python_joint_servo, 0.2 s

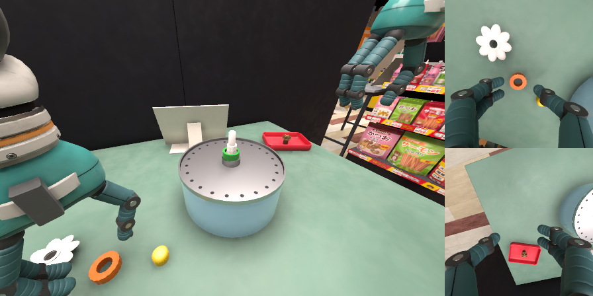R joints 72 87 -49 115 96 -92 -43, 417 -331 195, 0 0 -100, 0 100 0, 62, tips 0 -40 146, 12 39 147, -12 39 147. L joints 87 56 -88 131 -107 75 46, 320 122 45, 0 -1 -100, 64 -77 1, 48, tips 0 33 145, 12 -32 146, -12 -32 146. Torso joints 460. Base. Head -11 30. Camera 196 -17 251, 85 -16 -50, -19 -98 0
right.servo_j([1.249, 1.514, -0.850, 2.006, 1.682, -1.609, -0.757])
right.gripper.move(0.062)
right.move_thumb(0.000, -0.040, 0.146)
right.move_index(0.012, 0.039, 0.147)
right.move_middle(-0.012, 0.039, 0.147)
left.servo_j([1.521, 0.977, -1.535, 2.282, -1.862, 1.308, 0.798])
left.gripper.move(0.048)
left.move_thumb(0.000, 0.033, 0.145)
left.move_index(0.012, -0.032, 0.146)
left.move_middle(-0.012, -0.032, 0.146)
torso.move(0.460)
base.move(0.000, 0.000, 0.000)
head.move(-0.186, 0.525)

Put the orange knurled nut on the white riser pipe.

right.gripper.move(0.063)
right.move_middle(-0.012, 0.040, 0.147)
left.servo_j([1.488, 0.959, -1.554, 2.259, -1.907, 1.294, 0.795])
left.gripper.move(0.039)
left.move_thumb(0.000, 0.026, 0.145)
left.move_index(0.012, -0.027, 0.146)
left.move_middle(-0.012, -0.027, 0.146)
head.move(-0.184, 0.524)
